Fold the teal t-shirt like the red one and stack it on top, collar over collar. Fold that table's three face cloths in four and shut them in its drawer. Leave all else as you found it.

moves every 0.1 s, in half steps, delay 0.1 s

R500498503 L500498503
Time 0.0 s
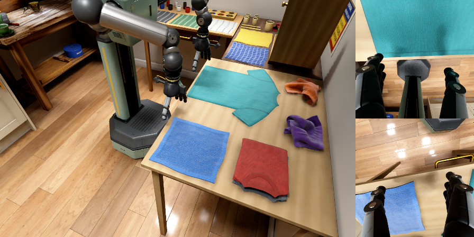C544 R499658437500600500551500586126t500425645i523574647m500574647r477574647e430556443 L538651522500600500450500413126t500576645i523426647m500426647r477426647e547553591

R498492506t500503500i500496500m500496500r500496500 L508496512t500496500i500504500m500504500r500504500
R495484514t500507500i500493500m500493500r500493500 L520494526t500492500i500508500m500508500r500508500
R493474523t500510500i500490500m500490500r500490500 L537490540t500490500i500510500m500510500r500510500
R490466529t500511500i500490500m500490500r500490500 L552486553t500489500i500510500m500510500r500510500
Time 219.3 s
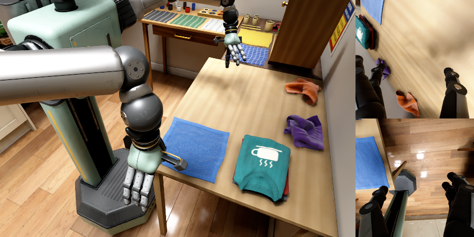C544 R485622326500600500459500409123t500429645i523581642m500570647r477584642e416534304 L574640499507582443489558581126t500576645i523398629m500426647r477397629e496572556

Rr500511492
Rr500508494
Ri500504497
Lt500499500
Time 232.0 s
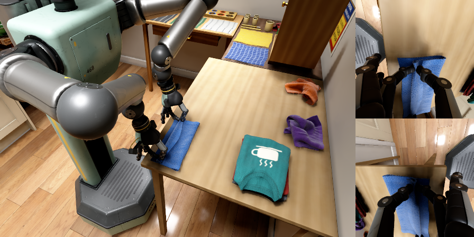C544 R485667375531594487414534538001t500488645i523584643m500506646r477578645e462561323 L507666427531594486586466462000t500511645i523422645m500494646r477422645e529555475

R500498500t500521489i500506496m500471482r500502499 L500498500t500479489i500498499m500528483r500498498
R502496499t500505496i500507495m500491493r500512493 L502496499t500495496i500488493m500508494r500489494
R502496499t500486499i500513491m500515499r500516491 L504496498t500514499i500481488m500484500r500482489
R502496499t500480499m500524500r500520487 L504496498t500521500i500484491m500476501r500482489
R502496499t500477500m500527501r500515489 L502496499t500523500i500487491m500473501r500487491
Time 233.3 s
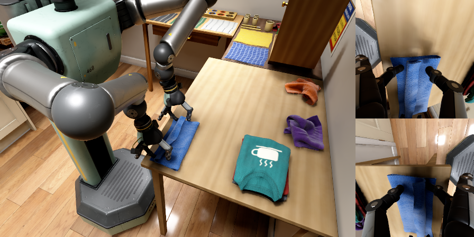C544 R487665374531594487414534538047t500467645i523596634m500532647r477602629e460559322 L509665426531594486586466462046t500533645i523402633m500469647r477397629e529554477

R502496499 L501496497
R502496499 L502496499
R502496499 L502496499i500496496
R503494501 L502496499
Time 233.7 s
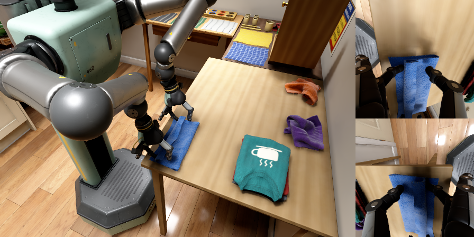C544 R488664374531594487414534538046t500467645i523596634m500531647r477602629e460559322 L510664426531594486586466462046t500533645i523402633m500469646r477397629e529554478

R503494501 L502496499
R502498499 Li500494494
hold
hold
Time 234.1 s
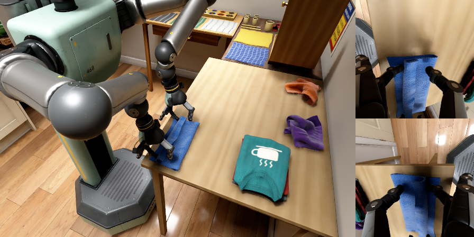C544 R489664374531594487414534538046t500467645i523596634m500531647r477602629e460559321 L511664425531594486586466462046t500533645i523402633m500469646r477397629e529553478

Li500496496
hold
R498500505502500504500 L497500497502500504500
R500502509504500509500 L495502494504500509500
R501504513507500515500 L493506490507500515500
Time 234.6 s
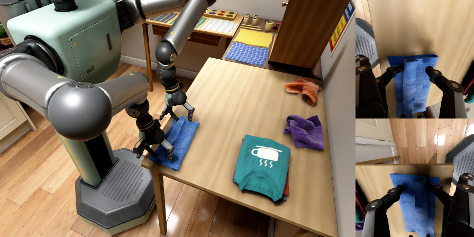C544 R489664374529595488413532538046t500467645i523596634m500531647r477602629e460559321 L510664425529595487587468462046t500533645i523401633m500469646r477397629e529553478

R501506513508500518500 L492506488508500518500i500496496
R501506511509500520500 L492506488509500520500
R501504511509500520500 L494504492509500520500
R499504507509500520500 L496502495509500520500
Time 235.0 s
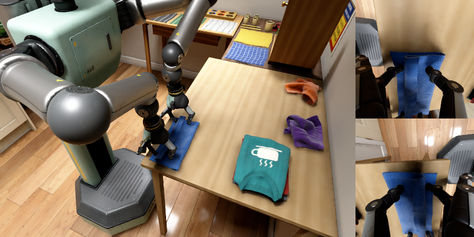C544 R489666377518598493410519539046t500467645i523596634m500531647r477602629e459560320 L509666423517598492590481461046t500533645i523402633m500469646r477397629e529555479

R497502503509500520500e497500497 L497502499509500520500i500496496
R498500501509500520500 L496502502509500520500
R498500501509498520500 L496500502507500521500e499500503
R493500503507500515500 L493500503505500515500
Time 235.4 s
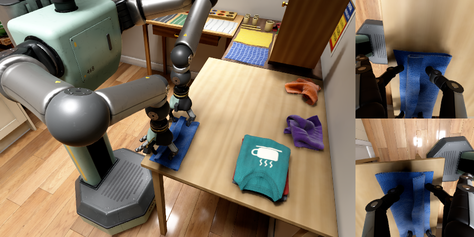C544 R489666378500600500408500540046t500467645i523596634m500531647r477602629e458561320 L508666422500600500592500460046t500533645i523402633m500469646r477397629e530556481

R485500507504500509500 L487500506504500509500i500496496
R480500509502500505500 L480498509502500505500
R478498510 L478498510
R476498509 L476500511
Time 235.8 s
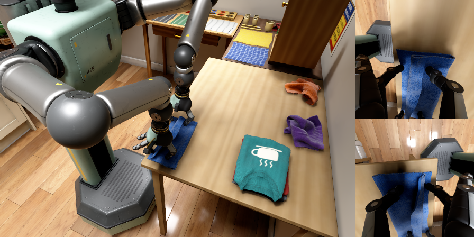C544 R485667379494600503409493540046t500467645i523596634m500531647r477602629e458562319 L505666424493600502592507460046t500533645i523402633m500469646r477397629e529556481

R476500509 L476500511i500496496
R476500511t500501501 L476498511
R476498511 L476498511
R476498511 L476500511
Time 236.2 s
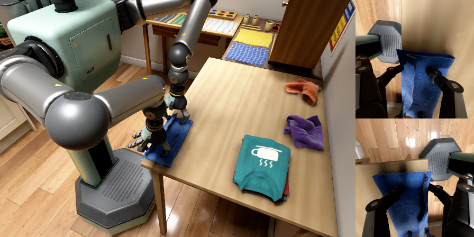C544 R481667381494600503409493540046t500467645i523596634m500531647r477602629e458562319 L500666426493600502592507460046t500533645i523403634m500469646r477397629e530556482

R476500509 L476500511i500496496
R476500509 L476498509
R476500509 L476498509
R476500511 L476498511
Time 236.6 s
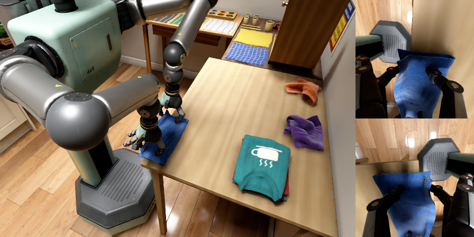C544 R476667383494600503409493540046t500467646i523596634m500531647r477602629e458563319 L495666428493600502592507460046t500533645i523403634m500469646r477397629e530557481

R476498511t500500499 L476498511i500496497
R476498511 L476498511
R476500511 L478500510
R482500508 L482500508i500496496
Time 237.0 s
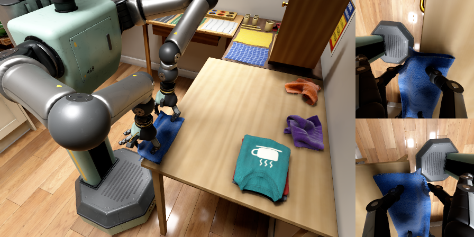C544 R471667385494600503409493540046t500468645i523596634m500531647r477602629e459563319 L491666430493600502592507460046t500533645i523401633m500469646r477397629e530557481

R487498506 L486498504
R493498503 L492498502i500496497
hold
hold
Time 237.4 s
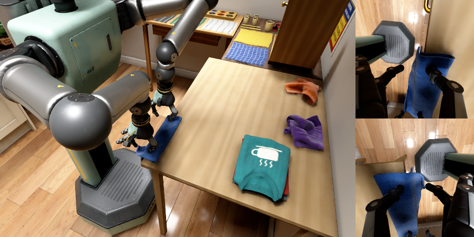C544 R469667386494600503409493540046t500467645i523596634m500531647r477602629e459564320 L488666431493600502592507460046t500533645i523399631m500469646r477397629e530558480

Li500499499
hold
hold
hold
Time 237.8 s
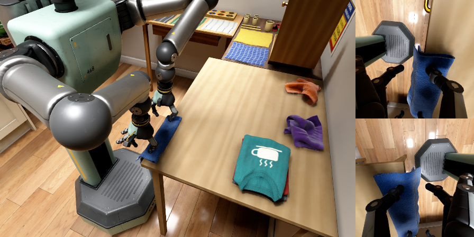C544 R469667386494600503409493540046t500467645i523596634m500531647r477602629e459564320 L488666431493600503591507460046t500533645i523397629m500469646r477397629e530558480

hold
hold
Rt500500501
hold
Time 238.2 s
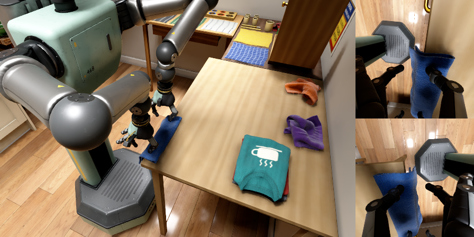C544 R469667386494600503409493540046t500467645i523596634m500531647r477602629e459564320 L488666431493600503592507460046t500533645i523398629m500469646r477397629e530558480

hold
hold
hold
hold
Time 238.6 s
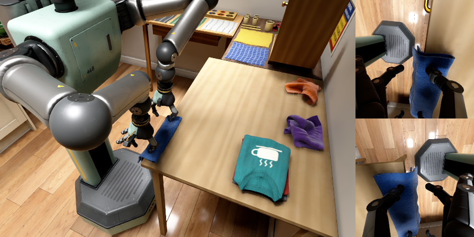C544 R469667386494600503409493540046t500468645i523596634m500531647r477602629e459564320 L488666431493600503592507460046t500533645i523398629m500469646r477397629e530558480

hold
hold
R504502498t500500499 L502500499
R509502496 L509502496
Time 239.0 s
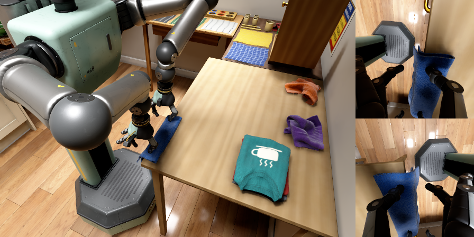C544 R469667386494600503409493540046t500468645i523596634m500531647r477602629e459564320 L489666431493600502591507460046t500533645i523398629m500469646r477397629e530558480

R514502492 L515502493
R519500489 L520500491
R519500489t500498500e499492503 L521500488
R521500488e499492503 L521500488
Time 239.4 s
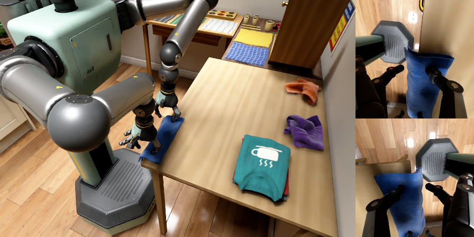C544 R472667385494600503409493540045t500469644i523596634m500531647r477602629e458564319 L492667429493600502591507460046t500533645i523398629m500469646r477397629e530558481

R519500489 L519498489
R521498488500500500500t500498501 L521498488
R521498488 L521498488
R521500488t500497501 L519500489e499494494
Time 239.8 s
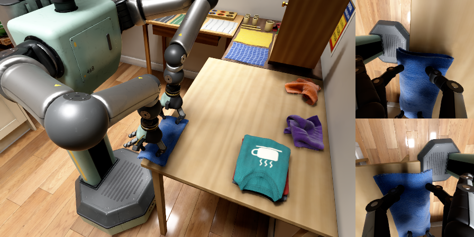C544 R477667382494600503409493540046t500468645i523596634m500531647r477602629e458562319 L497667426493600502591507460046t500532645i523398629m500469646r477397629e530558481

R519500489 L519500489
R518500487 L520500486
R518500485 L518500485
R516500482 L516498482
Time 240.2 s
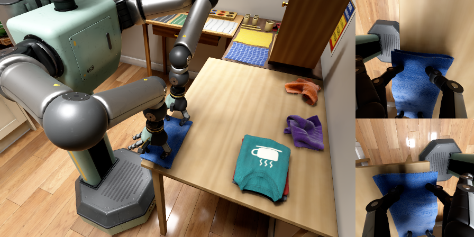C544 R482667379494600503409493540046t500467645i523596634m500531647r477602629e458562318 L502667424493600502591507460046t500532645i523398629m500469646r477397629e530557480

R513500481 L511498480
R510500478 L508500479
R505500478t500499500 L507500477
R503500477 L503498477
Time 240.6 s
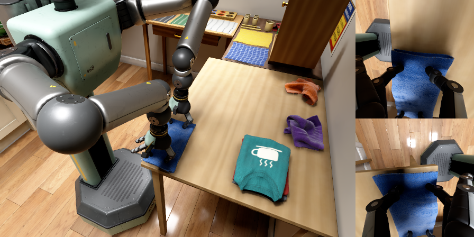C544 R485667374494600503409493540046t500467645i523596634m500531647r477602629e456562317 L505667419493600503591507460046t500532645i523398629m500469646r477397629e530557477

R500500476 L498498477t500501500
R497500475 L495500476
R494500477 L494500477
R492500477 L490500478
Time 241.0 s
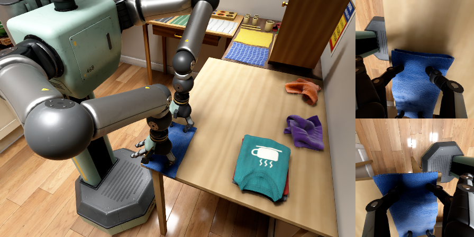C544 R485667369494600503409493540046t500467645i523596634m500531647r477602629e453562314 L505667414493600503592507460046t500533645i523398629m500469646r477397629e529557473

R493500484 L492498482
R493500490 L495498489
R494500496 L496500495
hold
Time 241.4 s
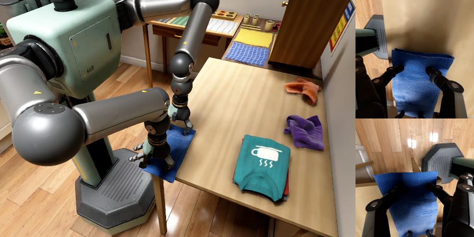C544 R484667365494600503409493540047t500467645i523596634m500531647r477602629e450562311 L503667410493600503592507460046t500533645i523398629m500469646r477397629e529558469

R498500501
hold
R498496501 L499496503
R498480501t500500501 L499478503
R498462501500498500500 L499462503t500499500
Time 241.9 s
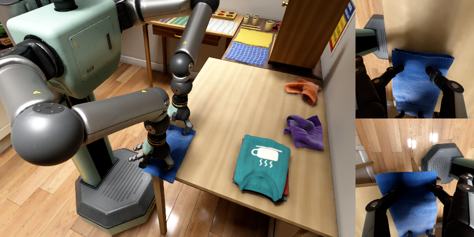C544 R484666365494600503409493540047t500467645i523596634m500531647r477602629e449561311 L503666410493600503592507460046t500533645i523398629m500469646r477397629e529558469

R497460499502488495500t500501500 L502460505
R497468497507476490500 L509468511501500497500
R496474491510470489500 L516474521500500496500e497478523
R493476485509468487500e450488472 L526476528498500496500e498476538
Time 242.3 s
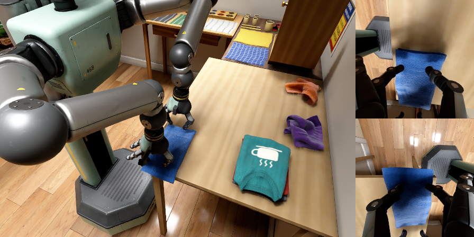C544 R484659365498600506404496528046t500467645i523596634m500531647r477602629e445558308 L505659412495600503592506460046t500533645i523398629m500469646r477397629e528553471

R493478484509468487500e448490473 L535476537498500496500
R492476482509468487500 L540474545498500496500
R492478482509468487500 L544474548498500496500
R491482480509468487500 L544476548498500496500
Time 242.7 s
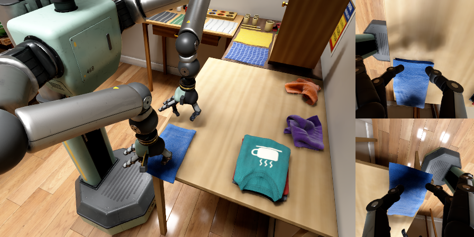C544 R482654361505599513400505504046t500467645i523596634m500531647r477602629e433556302 L513653420497600501592503460046t500532645i523398629m500469646r477397629e527548482

R494486481511468486500 L544478548498500496500
R494492483511468486500 L543480546
R493496485509468485500 L539482542501500497500
R494498487508468483500 L538486540
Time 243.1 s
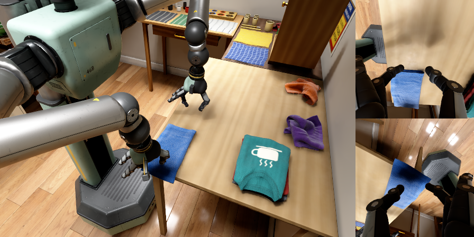C544 R481652357511597523403515481046t500467645i523596634m500531647r477602629e420558296 L523649430499600500592501460046t500532645i523398629m500469646r477397629e526546496

R494500487508470483500 L536486541e491492537
R495502489508470483500 L538486540e491492537
R495502489507468481500 L538488540e492498535
R495504489509468481500 L539488542e491500537
